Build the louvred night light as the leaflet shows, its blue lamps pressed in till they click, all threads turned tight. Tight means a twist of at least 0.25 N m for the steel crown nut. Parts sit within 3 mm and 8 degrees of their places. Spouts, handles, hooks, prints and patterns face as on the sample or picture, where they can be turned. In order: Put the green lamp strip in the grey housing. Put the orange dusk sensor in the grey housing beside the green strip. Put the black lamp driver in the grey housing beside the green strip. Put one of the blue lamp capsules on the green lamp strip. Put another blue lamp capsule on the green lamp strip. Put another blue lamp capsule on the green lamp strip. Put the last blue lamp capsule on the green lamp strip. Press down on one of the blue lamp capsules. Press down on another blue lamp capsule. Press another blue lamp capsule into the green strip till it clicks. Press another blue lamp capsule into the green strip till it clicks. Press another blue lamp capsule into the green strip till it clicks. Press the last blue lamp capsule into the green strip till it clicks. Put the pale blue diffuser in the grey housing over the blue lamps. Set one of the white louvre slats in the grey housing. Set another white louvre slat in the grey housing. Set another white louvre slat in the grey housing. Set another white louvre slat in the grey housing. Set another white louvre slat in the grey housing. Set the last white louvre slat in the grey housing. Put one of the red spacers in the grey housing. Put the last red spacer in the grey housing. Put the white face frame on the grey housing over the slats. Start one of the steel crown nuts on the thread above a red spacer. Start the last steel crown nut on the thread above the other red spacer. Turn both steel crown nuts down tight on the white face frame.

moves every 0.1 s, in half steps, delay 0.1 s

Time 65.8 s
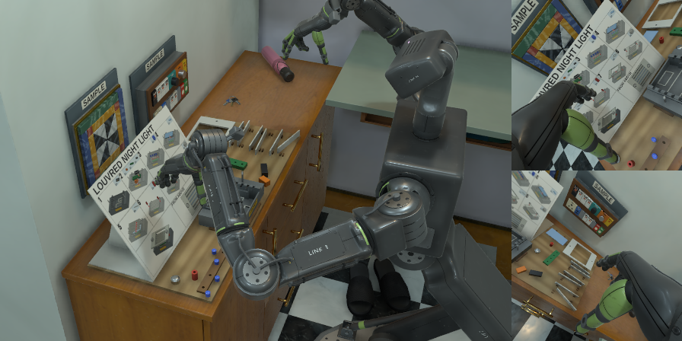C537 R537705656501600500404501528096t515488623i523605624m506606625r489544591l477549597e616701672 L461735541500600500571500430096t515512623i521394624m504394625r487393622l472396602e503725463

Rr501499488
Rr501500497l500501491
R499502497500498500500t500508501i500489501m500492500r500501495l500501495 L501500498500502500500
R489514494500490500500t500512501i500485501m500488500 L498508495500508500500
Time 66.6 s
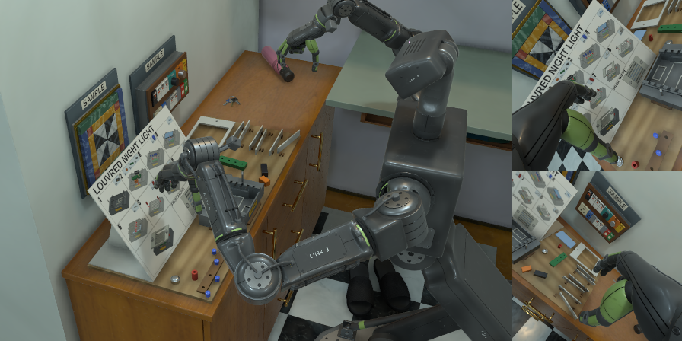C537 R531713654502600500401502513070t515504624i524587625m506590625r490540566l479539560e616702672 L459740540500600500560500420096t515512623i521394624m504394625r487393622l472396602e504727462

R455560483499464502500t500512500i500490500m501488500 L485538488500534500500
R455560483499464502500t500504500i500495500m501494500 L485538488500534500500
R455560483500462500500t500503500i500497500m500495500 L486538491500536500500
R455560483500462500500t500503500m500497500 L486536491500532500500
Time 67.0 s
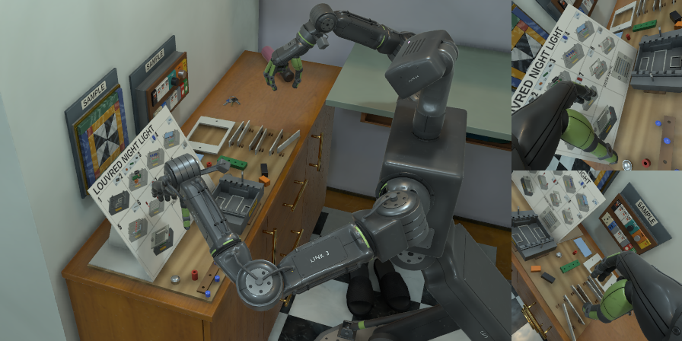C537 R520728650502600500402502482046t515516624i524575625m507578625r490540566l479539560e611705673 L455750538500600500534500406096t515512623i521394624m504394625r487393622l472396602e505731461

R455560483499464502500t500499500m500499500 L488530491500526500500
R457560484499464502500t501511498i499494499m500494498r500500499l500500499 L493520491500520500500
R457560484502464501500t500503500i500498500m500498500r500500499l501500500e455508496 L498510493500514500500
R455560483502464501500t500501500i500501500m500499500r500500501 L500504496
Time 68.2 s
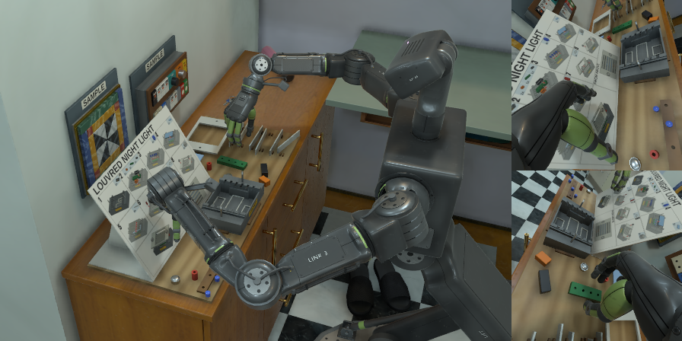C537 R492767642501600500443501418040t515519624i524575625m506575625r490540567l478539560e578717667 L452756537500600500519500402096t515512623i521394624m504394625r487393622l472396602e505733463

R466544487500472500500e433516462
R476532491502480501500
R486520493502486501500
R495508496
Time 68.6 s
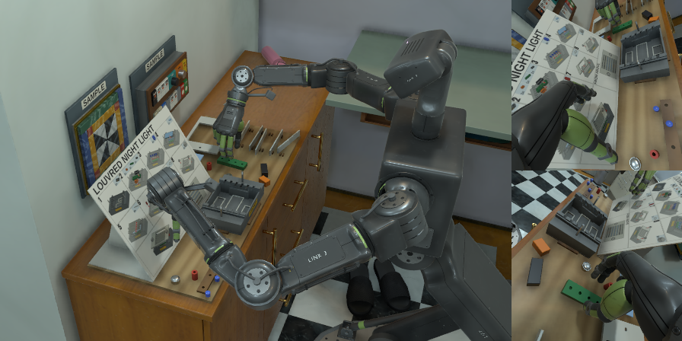C537 R485776640502600500461501408040t515519624i524575625m506575625r490540567l478539560e564721658 L452756536500600500519500402096t515512623i521394624m504394625r487393622l472396602e505732463

hold
hold
hold
hold
hold
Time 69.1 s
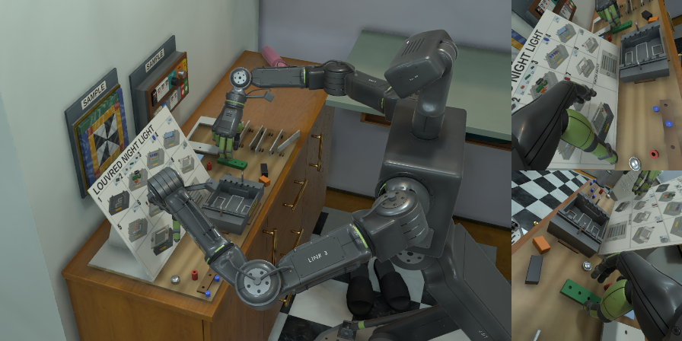C537 R484776640501600500461501408040t515519624i524575625m506575625r490540567l478539560e563722658 L452756536500600500519500402096t515512623i521394624m504394625r487393622l472396602e505732463

R503494499 L503496499
hold
hold
hold
R504508501
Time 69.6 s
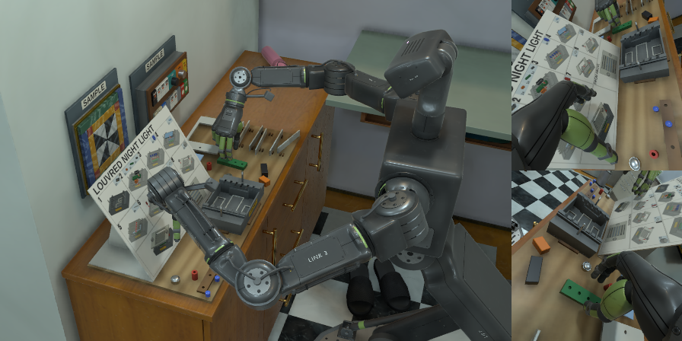C537 R484776640501600501461501408040t515519624i524575625m506575625r490540567l478539560e563721658 L453755536500600500519500402096t515512623i521394624m504394625r487393622l472396602e505732463

R505520504499502502500
R503528503
R501532503
R503530499
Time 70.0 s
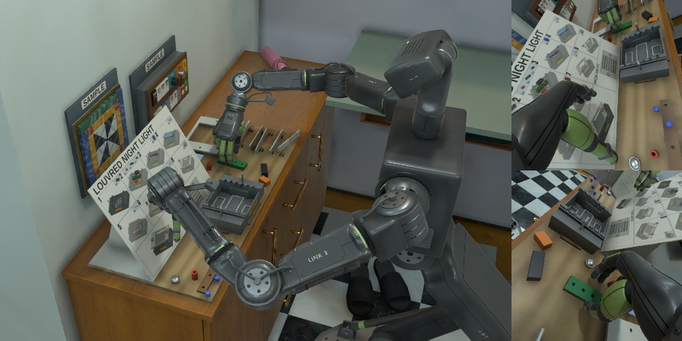C537 R485781641501600500460500408040t515519624i524575625m506575625r490540567l478539560e564723658 L453755536500600500519500402096t515512623i521394624m504394625r487393622l472396602e505732463

R503522499
R501510498
R501502498
hold
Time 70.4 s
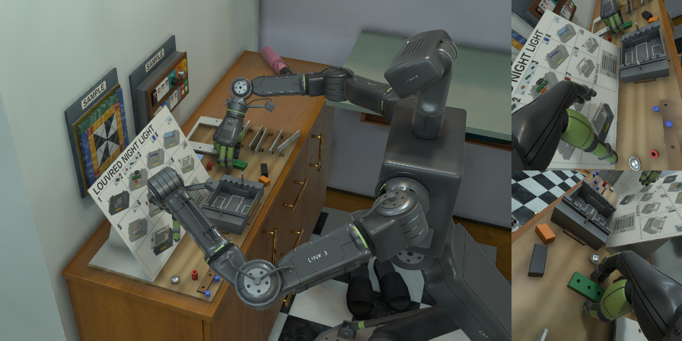C537 R485785641501600500460500408040t515519624i524575625m506575625r490540567l478539560e564726657 L453755536500600500519500402096t515512623i521394624m504394625r487393622l472396602e505732463

Rt500505500i500495500m500495500
hold
Rt500505500i500495500m500495500
Rt500504500i500495500m500495500
Rt500504500i500495500m500495500
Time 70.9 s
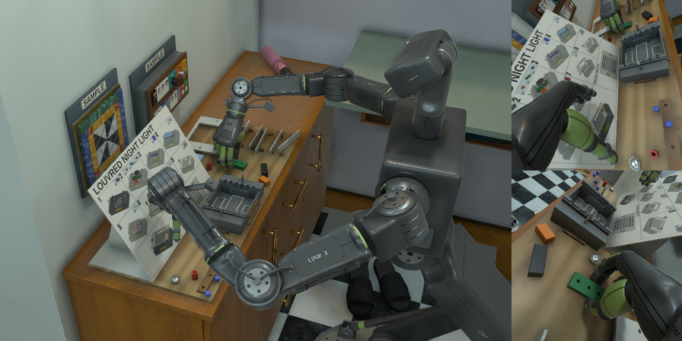C537 R485785641501600500460500408031t515524624i524570625m506570625r490540567l478539560e564726657 L453755536500600500519500402096t515512623i521394624m504394625r487393622l472396602e505732463

Ri500495500m500495500
Rt499500500i500499500m500499500
Rt500508498i499497499m500497498r500500498l501500499
Rt501517495i499494498m500493497r500500497l501500497
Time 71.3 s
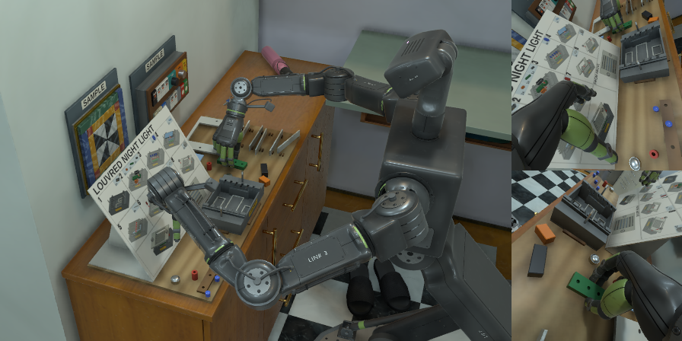C537 R485785641501600500460500408026t515524625i524566626m506566626r490540567l478539560e564726657 L453755536500600500519500402096t515512623i521394624m504394625r487393622l472396602e505732463

Rt502522493i499491497m499490496
R503494499r500500497l501500497
R503474499t502520494i499489497m499489496r500500497l501500497
R503452499r500500497
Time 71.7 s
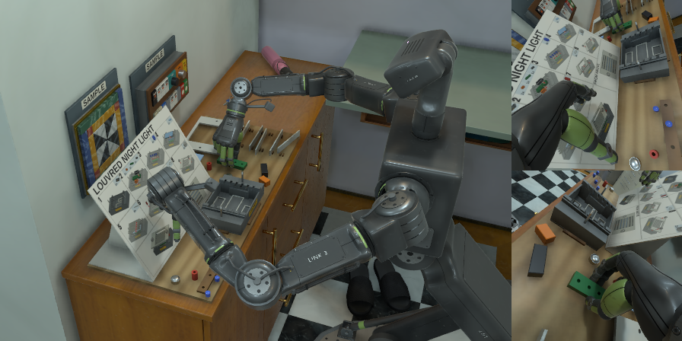C537 R485785641501600500460500408023t515527624i524566625m506566625r490540563l479539557e564726657 L453755536500600500519500402096t515512623i521394624m504394625r487393622l472396602e505732463

R503448499r500500497l500500498
R503456499r500500497l500500498
R500472500
Rm500490496r500501498l500501498
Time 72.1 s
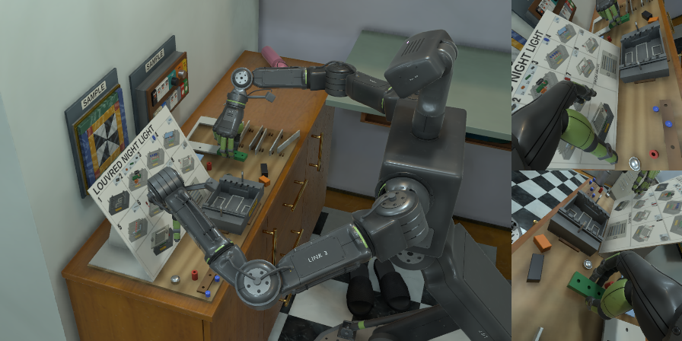C537 R485775641500600500460500408023t515527624i524565625m506566625r490540559l479539554e564722659 L453755536500600500519500402096t515512623i521394624m504394625r487393622l472396602e505732463

hold
hold
R496492488500508500500r499501499l500501499e502492501
R489488479500518500500e501488503
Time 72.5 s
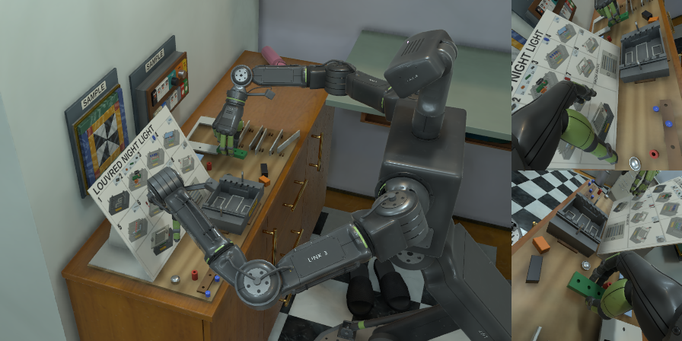C537 R485775641501600500460500408023t515527624i524565625m507566625r491541558l479540552e564722659 L453755536500600500519500402096t515512623i521394624m504394625r487393622l472396602e505732463

R481482470500528500500
R477480464500534500500r500501499l500501499
R477478459499538502500
R478478456499540502500
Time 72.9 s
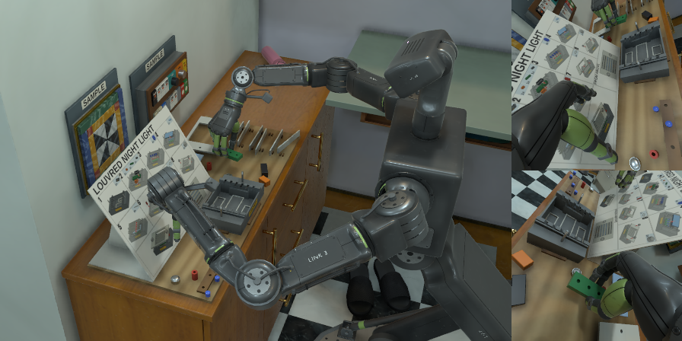C537 R481772635501600500444501417023t515527624i524565625m507566625r490541557l478541551e565719660 L453755536500600500519500402096t515512623i521394624m504394625r487393622l472396602e505732463

R487482455500540500500
R494486453500538500500
R506492451499538502500
R513494449499540502500e508478507
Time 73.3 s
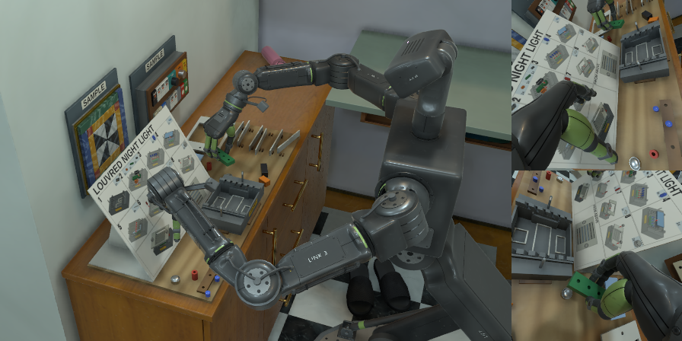C537 R477769626500600500423500437023t515527624i524565625m507566625r490542556l478542551e566717661 L453755536500600500519500402096t515512623i521394624m504394625r487393622l472396602e505732463

R515496448498540499500
R516496446498540499500
R516498446500538500500
R518500447500538500500
